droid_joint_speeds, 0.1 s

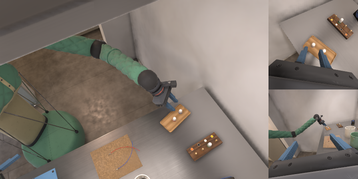R joints -3 46 14 137 -74 51 -32, 564 -277 227, 46 89 -7, 89 -46 -4, 110. L joints 53 26 -39 86 -149 82 30, 1012 214 66, 60 -2 -80, -3 -100 0, 38. Torso joints 682. Camera 1075 -248 996, -26 45 -85, 94 33 -11

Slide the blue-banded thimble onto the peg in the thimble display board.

[0.00, 0.00, 0.00, 0.00, 0.00, 0.00, 0.00, 0.00, 0.02, -0.08, -0.04, -0.26, -0.03, -0.19, -0.06, 0.65, 0.000]
